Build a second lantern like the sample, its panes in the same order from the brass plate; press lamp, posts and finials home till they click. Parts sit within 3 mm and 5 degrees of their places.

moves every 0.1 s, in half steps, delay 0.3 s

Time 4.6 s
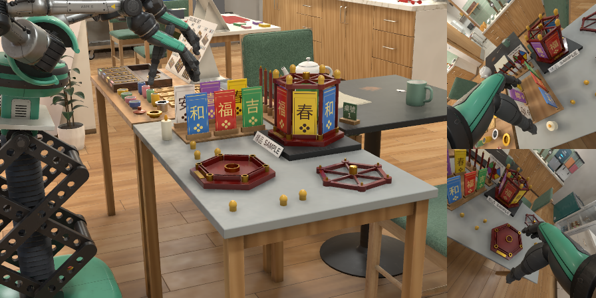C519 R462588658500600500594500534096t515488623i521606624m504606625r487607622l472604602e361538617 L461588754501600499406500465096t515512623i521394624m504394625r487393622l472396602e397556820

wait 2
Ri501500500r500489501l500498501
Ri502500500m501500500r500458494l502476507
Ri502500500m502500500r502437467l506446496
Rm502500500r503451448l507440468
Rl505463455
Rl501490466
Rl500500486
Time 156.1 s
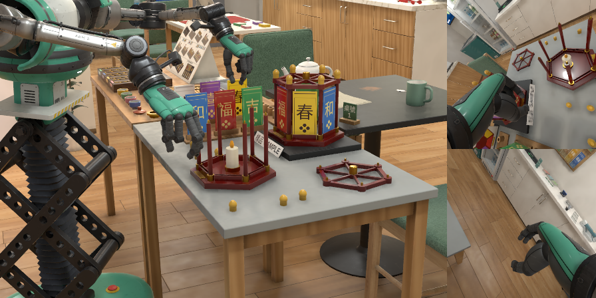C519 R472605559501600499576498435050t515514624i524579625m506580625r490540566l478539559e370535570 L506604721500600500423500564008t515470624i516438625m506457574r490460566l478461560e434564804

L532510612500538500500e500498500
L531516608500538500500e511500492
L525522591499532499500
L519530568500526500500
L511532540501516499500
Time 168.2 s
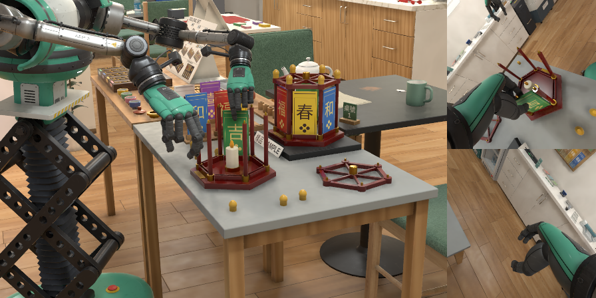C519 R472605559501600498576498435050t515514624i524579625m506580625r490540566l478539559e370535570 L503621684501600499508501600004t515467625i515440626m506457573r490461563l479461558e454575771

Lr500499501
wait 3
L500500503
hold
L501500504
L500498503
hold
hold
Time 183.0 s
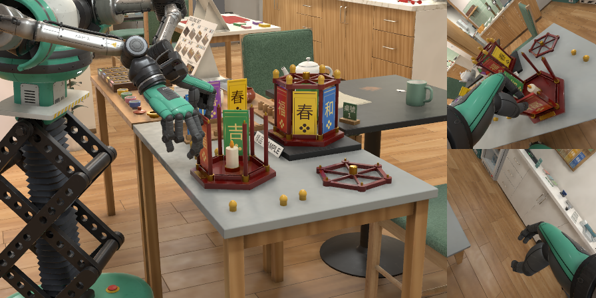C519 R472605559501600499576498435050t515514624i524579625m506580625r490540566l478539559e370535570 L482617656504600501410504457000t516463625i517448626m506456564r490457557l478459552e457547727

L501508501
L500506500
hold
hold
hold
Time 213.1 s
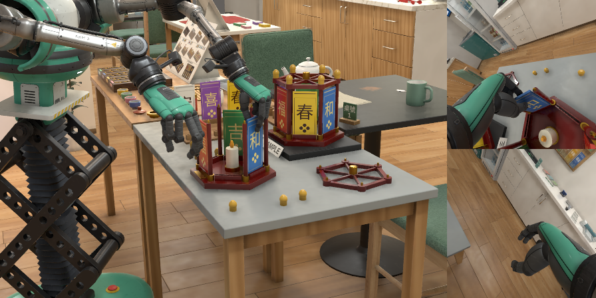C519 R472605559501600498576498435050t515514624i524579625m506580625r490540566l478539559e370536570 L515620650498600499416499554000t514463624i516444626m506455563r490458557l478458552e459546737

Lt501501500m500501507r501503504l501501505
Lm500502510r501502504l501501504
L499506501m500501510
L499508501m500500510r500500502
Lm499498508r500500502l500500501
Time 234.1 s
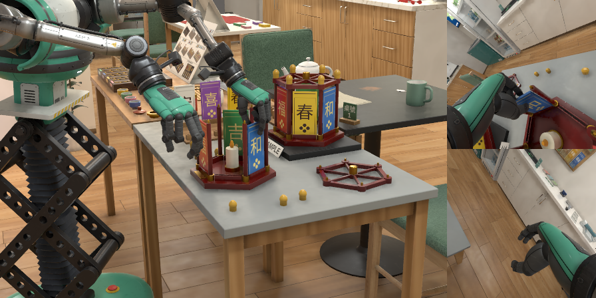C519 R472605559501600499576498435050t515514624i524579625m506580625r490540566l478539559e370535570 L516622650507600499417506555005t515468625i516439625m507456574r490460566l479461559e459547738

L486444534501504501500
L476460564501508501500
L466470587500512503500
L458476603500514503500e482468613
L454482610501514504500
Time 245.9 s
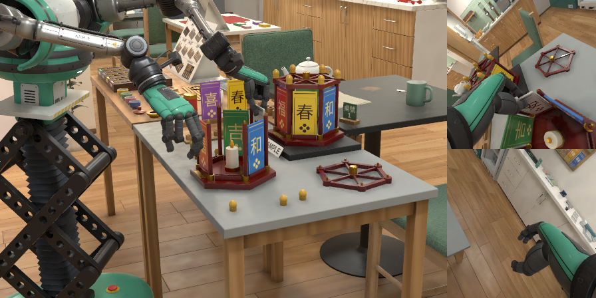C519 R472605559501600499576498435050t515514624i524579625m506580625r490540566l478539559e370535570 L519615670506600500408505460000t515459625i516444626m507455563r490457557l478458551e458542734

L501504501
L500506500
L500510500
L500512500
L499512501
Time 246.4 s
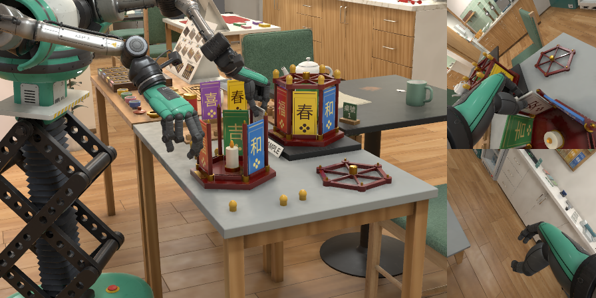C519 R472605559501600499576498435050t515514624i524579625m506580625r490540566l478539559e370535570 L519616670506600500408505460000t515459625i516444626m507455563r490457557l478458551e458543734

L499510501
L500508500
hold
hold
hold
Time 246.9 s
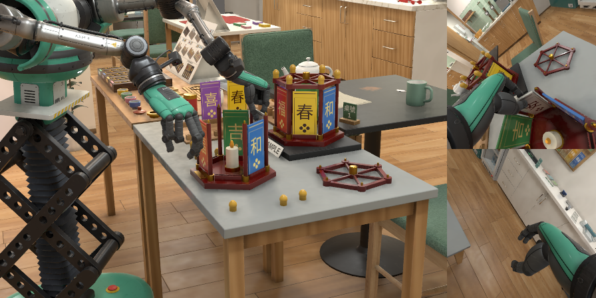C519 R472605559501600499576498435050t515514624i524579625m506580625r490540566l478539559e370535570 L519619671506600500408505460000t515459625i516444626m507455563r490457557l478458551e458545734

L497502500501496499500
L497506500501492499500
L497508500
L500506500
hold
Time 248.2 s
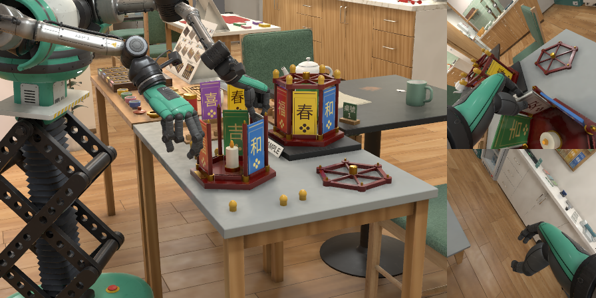C519 R472605559501600499576498435050t515514624i524579625m506580625r490540566l478539559e370535570 L519621670506600501410506457000t514461625i516443626m507455563r490457557l478458551e458546732

Lm500501507r500501503l500502505
Lt501501499m499501504r500503504l500501503
Li500501499m499500502r500501505l501502504
Lm500500502
Lm500500502r500499503l501501503
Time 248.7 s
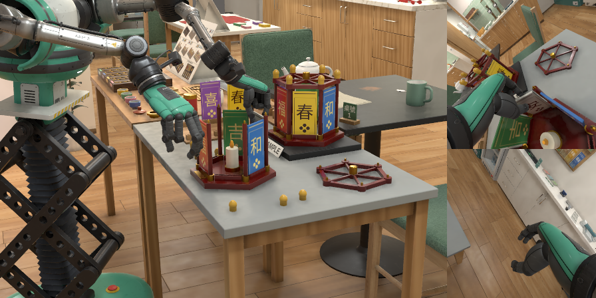C519 R472605559501600499576498435050t515514624i524579625m506580625r490540566l478539559e370535570 L519621670506600501410506457005t514467625i516439626m507456569r490459560l478460555e458546732

Lm500500502r500500502
Lm500500502l500500501
L501500501m500500502r500500501
hold
Lm500500501
Lm500501501
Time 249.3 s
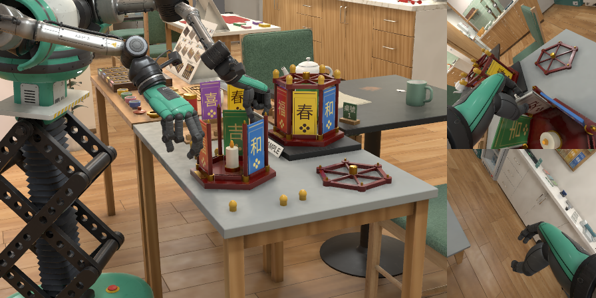C519 R472605559501600499576498435050t515514624i524579625m506580625r490540566l478539559e370535570 L519621670506600501410506457004t515467624i516440625m506456572r490460566l479461559e458546732

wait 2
L500480500t500504500i499496500
L500460500
L500442503
L497438508500502500500e498462518
L491444528500510500500e501458547
L487458549500520503500e502458574
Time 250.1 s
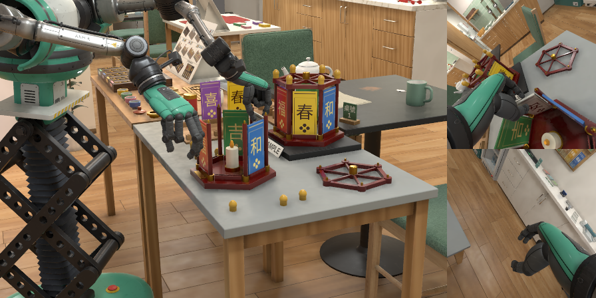C519 R472605559501600499576498435050t515514624i524579625m506580625r490540566l478539559e370535570 L519617670506600501410506457008t515470624i515437625m506457574r490460566l479461559e458545733

L480470576500528503500e497458605
L475476592503534503500
L470478600503538503500
L468486602501540504500
L470488600500540503500e455488634
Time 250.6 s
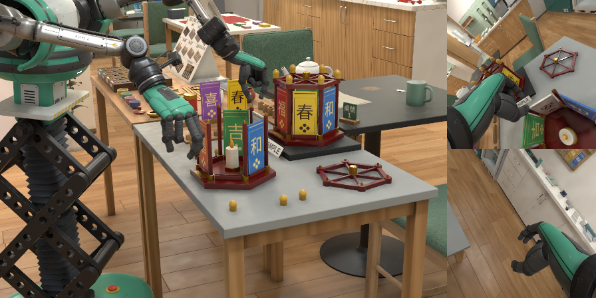C519 R472605559501600499576498435050t515514624i524579625m506580625r490540566l478539559e370535570 L517606679506600500405506468009t515471624i515436625m506457574r490460566l479461559e458535747

L471492599500540503500
L470494600503538503500
L471494602503538503500
L470496600501540504500
L470498600500540503500e412550604
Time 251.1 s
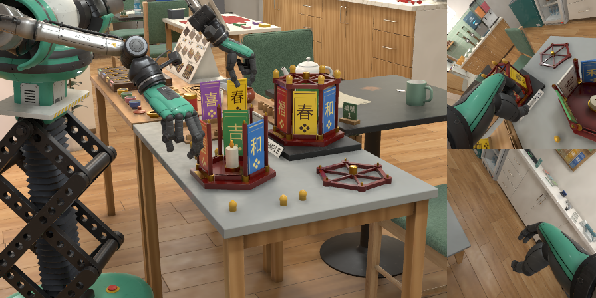C519 R472605559501600499576498435050t515514624i524579625m506580625r490540566l478539559e370535570 L509602704505600500400505502009t515471624i515436625m506457574r490460566l479461559e450530781

L471498602500540503500
L471502602500540503500
L473500600500540503500
L470502600501540501500
L471504602503540503500
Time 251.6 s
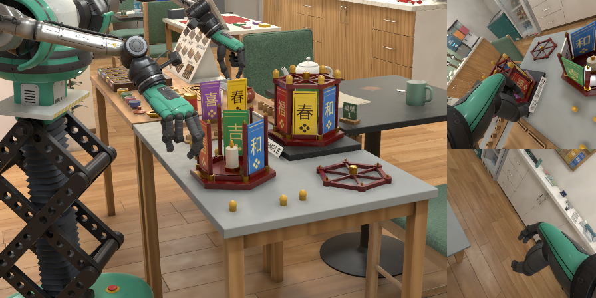C519 R472605559501600499576498435050t515514624i524579625m506580625r490540566l478539559e370535570 L502601729504600500406504535009t515471624i515436625m506457574r490460566l479461559e430540808

L471506602503540503500
L473508600500540503500
L473508600500540503500
L471512602500540503500
L471514602503540503500
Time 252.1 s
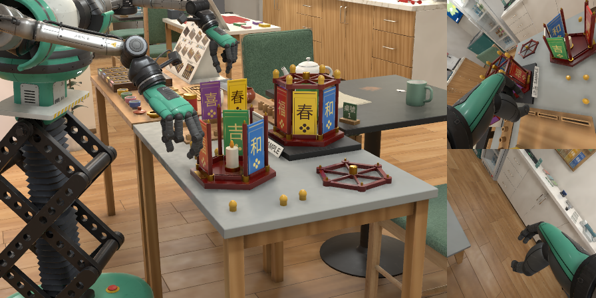C519 R472605559501600499576498435050t515514624i524579625m506580625r490540566l478539559e370535570 L495602755503600499424503564009t515471624i515436625m506457574r490460566l479461559e408553820

L473518600503540503500e483518500
L474522596501540504500
L477528582500534503500
L481534564500526503500
L488534537501514501500
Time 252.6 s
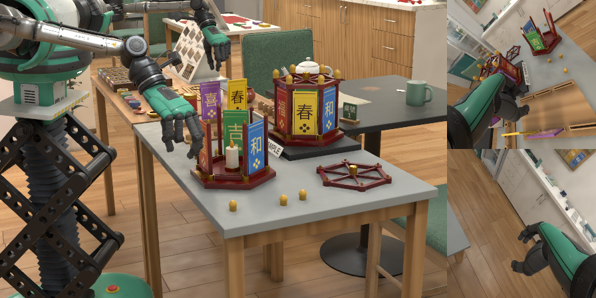C519 R472605559501600499576498435050t515514624i524579625m506580625r490540566l478539559e370535570 L488605780502600499449502586009t515471624i515436625m506457574r490460566l479461559e397559822

L494530517
L499518504501502501500
hold
hold
hold
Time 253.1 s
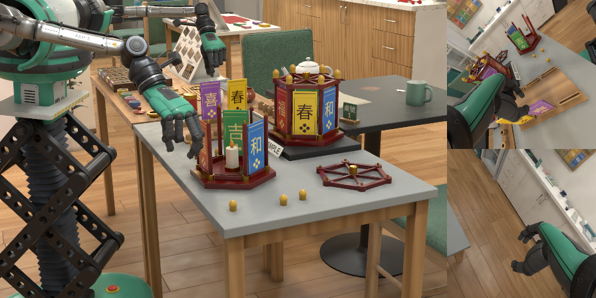C519 R472605559501600498576498435050t515514624i524579625m506580625r490540566l478539559e370535570 L485612793501600498466502594009t515471624i515436625m506457574r490460566l479461559e396560822

hold
hold
hold
L501498499
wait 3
L497510506503502500500
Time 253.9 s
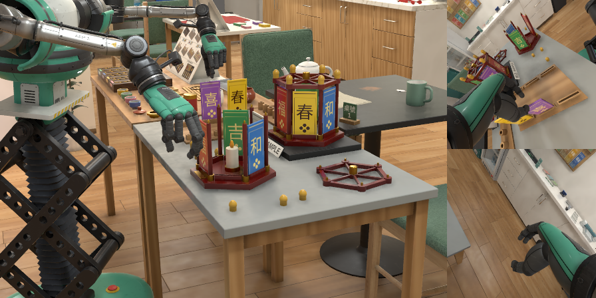C519 R472605559501600498576498435050t515514624i524579625m506580625r490540566l478539559e370535570 L485613793501600499467502594009t515471624i515436625m506457574r490460566l479461559e397560822

L496522510
L496536510
L496542504e507490501
L499542501
L499532499
L500518500
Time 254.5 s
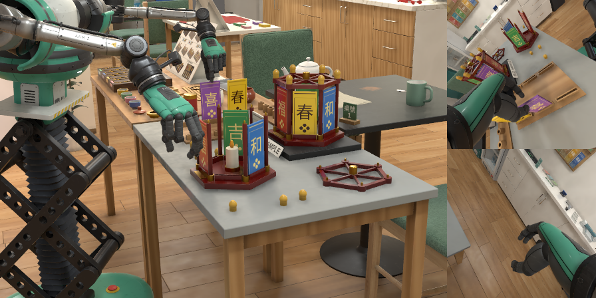C519 R472605559501600498576498435050t515514624i524579625m506580625r490540566l478539559e370535570 L484617795501600500467501595009t515471624i515436625m506457574r490460566l479461559e397560822

hold
hold
Lt500498500i500502500
Lt500496500i500504500
Lt500496500
Lt500496500i501504500
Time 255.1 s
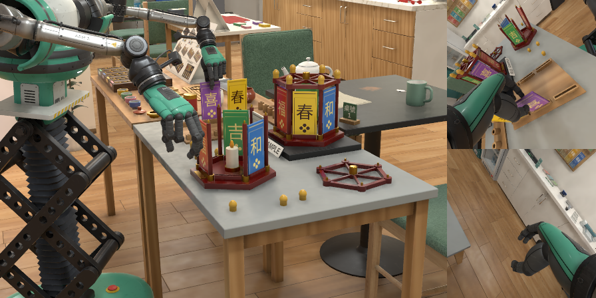C519 R472605559501600498576498435050t515514624i524579625m506580625r490540566l478539559e370535570 L484624795501600500467500594009t515471624i515436625m506457574r490460566l479461559e398558822

Lt500497500i501504500
Lt500497500i501504500
Lt500497500i500504500
Lt500497500i500504500
Lt500496500i500504500
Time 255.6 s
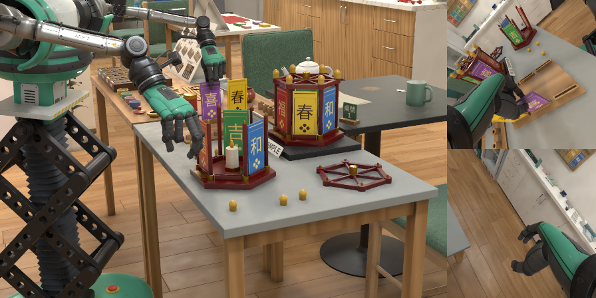C519 R472605559501600498576498435050t515514624i524579625m506580625r490540566l478539559e370535570 L484624795501600500467500594001t515466624i516442625m506457574r490460566l479461559e398558822

Lt499500500i500501500
Lt500496498i501504498m500500499r500500499l500500499
Lt501493497i502507497m500500497r500500497l501500497
Li501507497
Lm500500497r500500497l501499497
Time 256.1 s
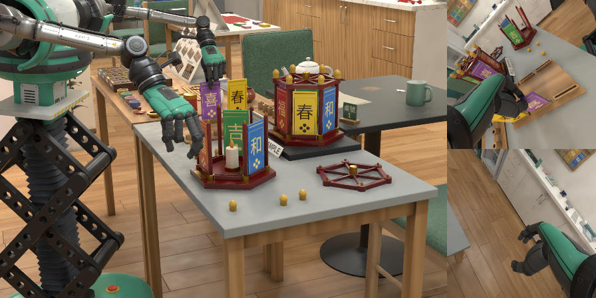C519 R472605559501600498576498435050t515514624i524579625m506580625r490540566l478539559e370535570 L484624795501600500467500594000t515463624i516445626m506457574r490460566l479461559e398558822

Lm500500497r500500497
Lm500500497r500500497l500500498
Li501506498m500500497r500500497l500500498
hold
L500490500m500500497r500499498l500499498
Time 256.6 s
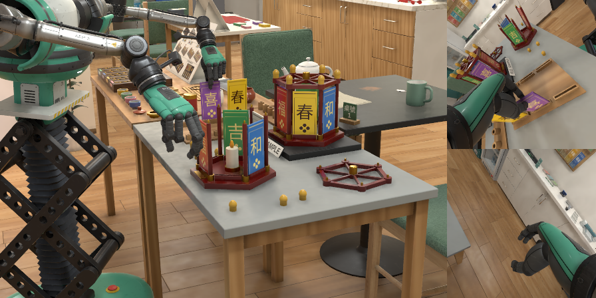C519 R472605559501600498576498435050t515514624i524579625m506580625r490540566l478539559e370535570 L484624795501600500467500594000t515462624i516446625m506457569r490460561l479460555e398558822

L500472500
L501454499
L500442497m500499498r499499499l500499499
L501438487
L502438467500496500500
L502440442500492500500r500499499
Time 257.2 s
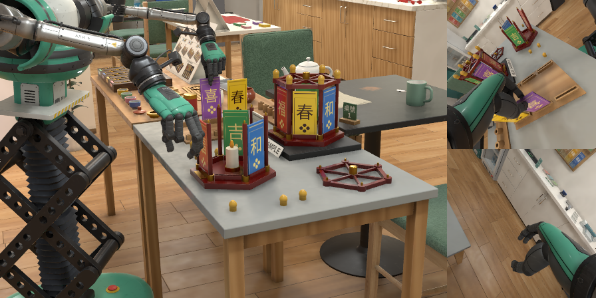C519 R472605559501600498576498435050t515514624i524579625m506580625r490540566l478539559e370535570 L484619795501600500467501594000t515462624i516446625m507456565r491459558l479459552e397558822

L500440418500490500500
L502440400499488501500
L502444391499486501500
L502448391500484500500
L501450390500484500500
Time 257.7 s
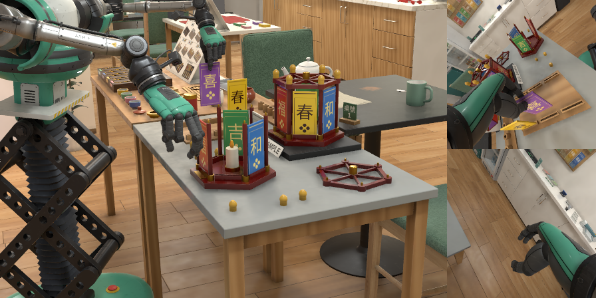C519 R472605559501600498576498435050t515514624i524579625m506580625r490540566l478539559e370535570 L484604785501600500463500593000t515462623i516446625m507455564r490458557l478459552e396558822

L501452387497484500500
L502456385497484500500
L502458385499484499500
L501458387500486500500
L501458387500484500500e568454469
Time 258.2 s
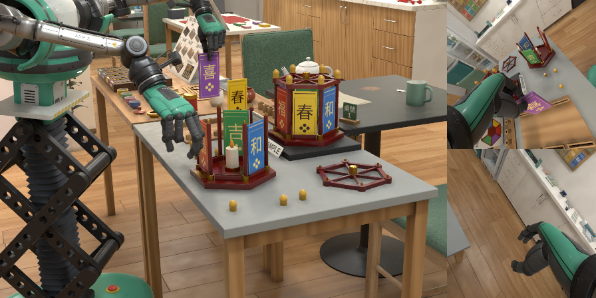C519 R472605559501600498576498435050t515514624i524579625m506580625r490540566l478539559e370535570 L484592760500600500453500588000t515462623i516446625m507455564r490458557l478459552e403554821

Re500504500 L502460385499484499500e574446464
L502462383499484499500e574438452
L501468384499484501500
L502464383497484500500
L502468383499484499500
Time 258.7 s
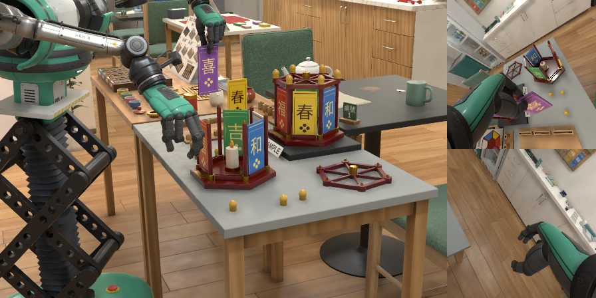C519 R472604559502600498576498435050t515514624i524579625m506580625r490540566l478539559e370535570 L484581728500600500440501580000t515462623i516446625m507455564r490458557l478459552e420543814

L502472383499484499500e566440413
L501476381499482499500e557438404
L501484390499484499500
L501496401500486500500
L502506425499490499500
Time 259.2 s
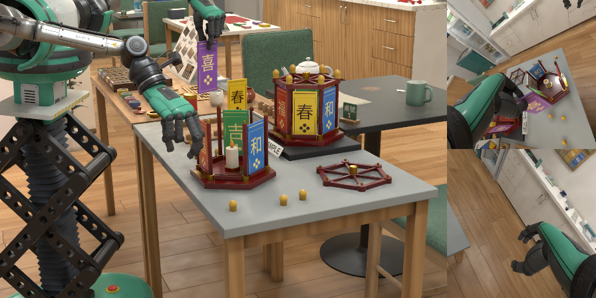C519 R472605559501600498576498435050t515514624i524579625m506580625r490540566l478539559e370536570 L484573702500600499431500573000t515462623i516446625m507455564r490458557l478459552e438529796

L502516456499494499500
L500516483
L500508497
hold
hold
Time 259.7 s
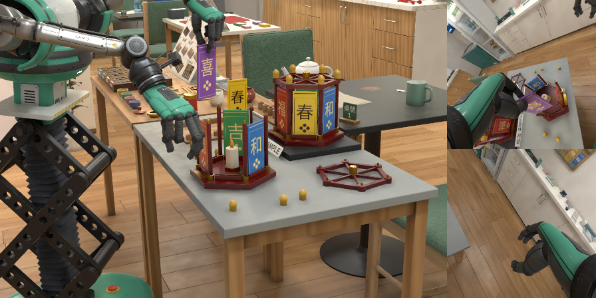C519 R472605559501600499576498435050t515514624i524579625m506580625r490540566l478539559e370536569 L484573677500600499423501564000t515462623i516446625m507455564r490458557l478459552e447521777

hold
hold
L496508501497496497500
L491518503497494494500e496496504
L491528503e497496503
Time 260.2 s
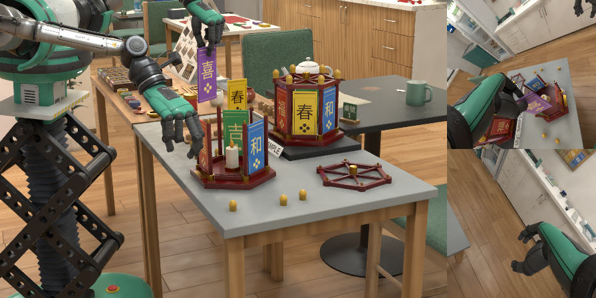C519 R472605559501600498576498435050t515514624i524579625m506580625r490540566l478539559e370536569 L484574676500600499423501564000t515462623i516446625m507455564r490458557l478459552e448521776

L496532501499498496500e501504501
L499544501499498499500e507514501
L499560501e511522497
L501582501e516526493
L500600500
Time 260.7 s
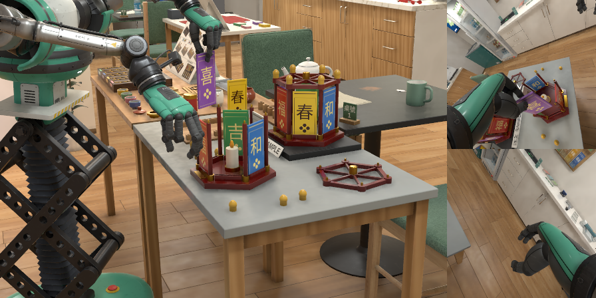C519 R472605559501600499576498435050t515514624i524579625m506580625r490540566l478539559e370536569 L483578676503600497421504562000t515462623i516446625m507455564r490458557l478459552e448521777

L497606500
L497602500
L499582501
L499562501e511526489
L499540501
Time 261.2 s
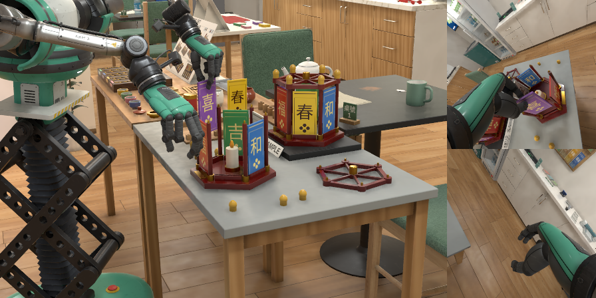C519 R472605559501600498576498435050t515514624i524579625m506580625r490540566l478539559e370536570 L483599676503600497421504561000t515462623i516446625m507455564r490458557l478459552e452529775

L500526500
L500512500
hold
L500500500
hold
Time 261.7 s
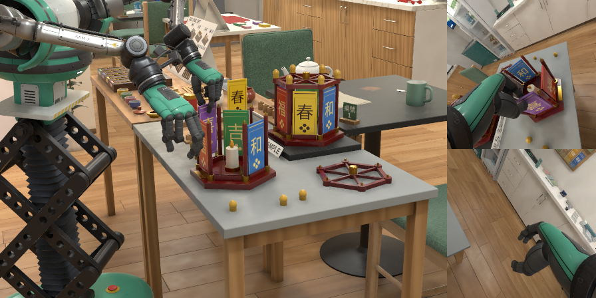C519 R472605559501600498576498435050t515514624i524579625m506580625r490540566l478539559e370536569 L483614676503600497421505561000t515462623i516446625m507455564r490458557l478459552e455536773

hold
hold
L504500501
L507500501
hold
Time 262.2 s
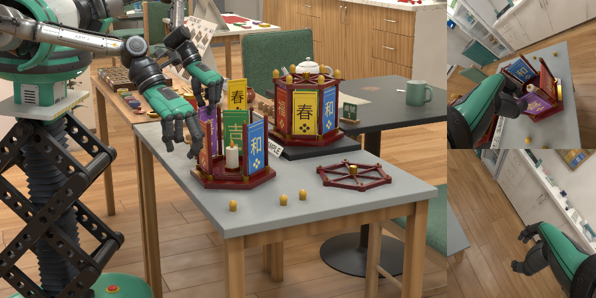C519 R472605559501600499576498435050t515514624i524579625m506580625r490540566l478539559e370536569 L483615676503600497421505561000t515462623i516446625m507455564r490458557l478459552e455537772

hold
hold
hold
hold
L500500500
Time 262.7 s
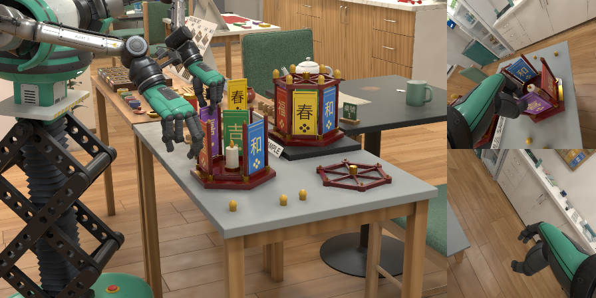C519 R472605559501600499576498435050t515514624i524579625m506580625r490540566l478539559e370536569 L484615676503600497421505561000t515462623i516446625m507455564r490458557l478459552e455537772

L500502497
L500504497
L499506499
L500508500
L499510501
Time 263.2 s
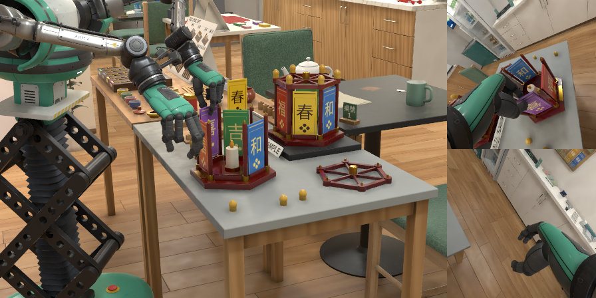C519 R472605559501600498576498435050t515514624i524579625m506580625r490540566l478539559e370536569 L484616676503600497421505561000t515462623i516446625m507455564r490458557l478459552e455537772

L499512501
L499512501
L500514500
L500512500
hold
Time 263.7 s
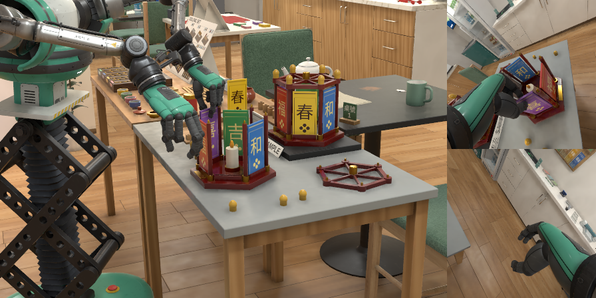C519 R472605559501600498576498435050t515514624i524579625m506580625r490540566l478539559e370536569 L484617676503600497421505561000t515462623i516446625m507455564r490458557l478459552e456538772

hold
hold
L499496501
L500490500
L500490500
hold
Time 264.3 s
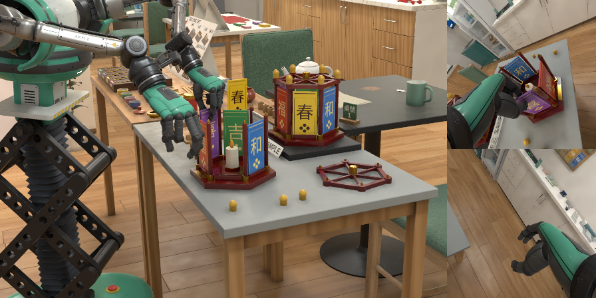C519 R472605559501600498576498435050t515514624i524579625m506580625r490540566l478539559e370536569 L484619676503600497421505561000t515462623i516446625m507455564r490458557l478459552e456539771

hold
L500498500
hold
hold
hold
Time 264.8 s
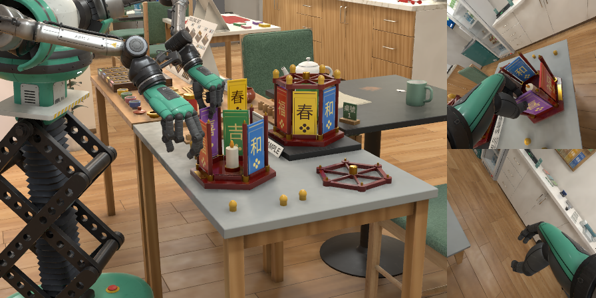C519 R472605559501600499576498435050t515514624i524579625m506580625r490540566l478539559e370536569 L484618676503600497421505561000t515462623i516446625m507455564r490458557l478459552e456539772

L499496501500500497500
L497494503499500496500
L497494503497500494500
hold
L497500500499498499500
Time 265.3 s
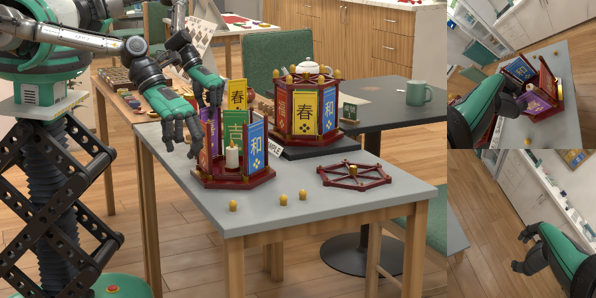C519 R472605559501600499576498435050t515514624i524579625m506580625r490540566l478539559e370536569 L484617676504600497421505561000t515462623i516446625m507455564r490458557l478459552e456539772

hold
hold
L500498500
hold
Lt502494499i501507498r500499500
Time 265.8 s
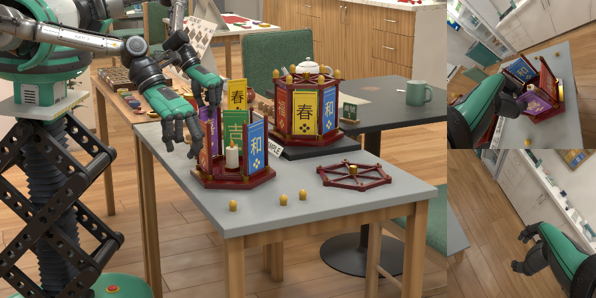C519 R472605559501600499576498435050t515514624i524579625m506580625r490540566l478539559e370536569 L484617676506600495420508560000t515462623i516446625m507455564r490458557l478459552e455539773

hold
hold
hold
L500502500
L501504499
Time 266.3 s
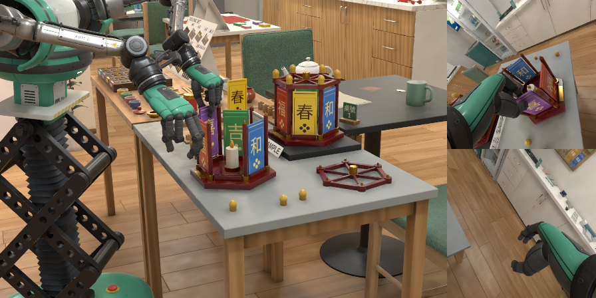C519 R472605559501600499576498435050t515514624i524579625m506580625r490540566l478539559e370536569 L484617676506600495420508560000t516462624i516446625m507455564r490457557l478459552e455539773

L501506499
L500506500
L499506501
L499508501
L500512500
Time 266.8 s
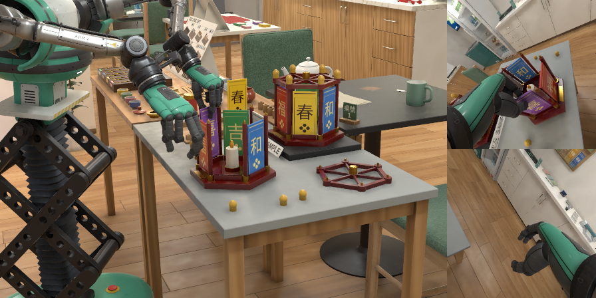C519 R472605559501600499576498435050t515514624i524579625m506580625r490540566l478539559e370536569 L484618676506600495420508560000t516462624i516446625m507455564r490457557l478459552e456540773

L500514500
L500514500
L501510501
L501506501
L499506501500500500500e500496500
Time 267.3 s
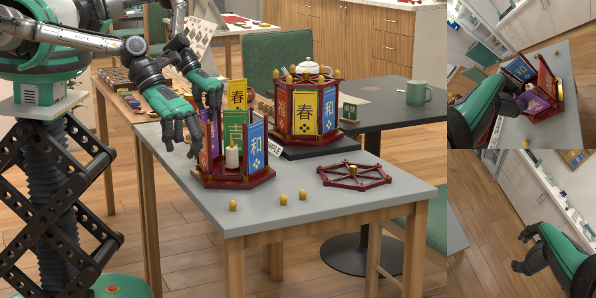C519 R472605559501600498576498435050t515514624i524579625m506580625r490540566l478539559e370536569 L484620676506600495420508560000t516462624i516446625m507455564r490457557l478459552e456541772

Lt499494498
hold
hold
hold
L501498501
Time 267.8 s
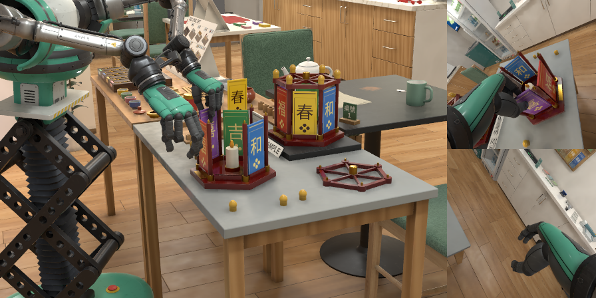C519 R472605559501600498576498435050t515514624i524579625m506580625r490540566l478539559e370536570 L484621676507600495421508560000t516462624i516447625m507455563r490457557l478459552e456541772

L501492501
L501492501
hold
hold
hold
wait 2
